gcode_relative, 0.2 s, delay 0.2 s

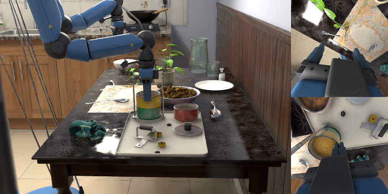R 471 -256 108, 0 0 -100, -39 -92 0, 5. L 515 344 233, 0 0 -100, 0 -100 0, 94. Base. Camera 45 -1526 525, 30 91 -29, 95 -32 -3

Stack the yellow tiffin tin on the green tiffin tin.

T1 G91 G1 X0.0 Y0.0 Z0.0 A0.0 B0.0 C0.0 S25.9
